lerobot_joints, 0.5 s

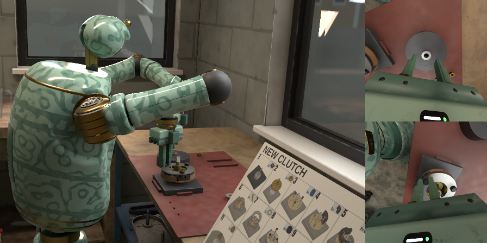R joints 121 17 -106 127 -104 84 -39, 336 -33 83, 0 0 -100, 87 50 0, 14. L joints 117 41 -105 122 127 -96 78, 420 152 89, 0 0 -100, 50 87 0, 44. Torso joints 255. Base. Camera -57 -1375 571, 31 92 -24, 95 -30 5
{"right_j1.pos": 121.4, "right_j2.pos": 16.7, "right_j3.pos": -106.0, "right_j4.pos": 126.6, "right_j5.pos": -104.0, "right_j6.pos": 83.9, "right_j7.pos": -38.7, "right_grip.pos": 13, "left_j1.pos": 116.9, "left_j2.pos": 41.0, "left_j3.pos": -104.9, "left_j4.pos": 122.1, "left_j5.pos": 126.6, "left_j6.pos": -95.9, "left_j7.pos": 78.2, "left_grip.pos": 40, "t1.pos": 254.6, "forward.pos": 0.0, "left.pos": 0.0, "turn_left.pos": 0.0}

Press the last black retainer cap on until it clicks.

{"right_j1.pos": 121.2, "right_j2.pos": 16.7, "right_j3.pos": -106.2, "right_j4.pos": 126.6, "right_j5.pos": -104.3, "right_j6.pos": 83.7, "right_j7.pos": -38.7, "right_grip.pos": 6, "left_j1.pos": 116.9, "left_j2.pos": 41.0, "left_j3.pos": -104.8, "left_j4.pos": 122.0, "left_j5.pos": 126.6, "left_j6.pos": -95.9, "left_j7.pos": 78.1, "left_grip.pos": 40, "t1.pos": 254.3, "forward.pos": 0.0, "left.pos": -0.1, "turn_left.pos": 0.0}
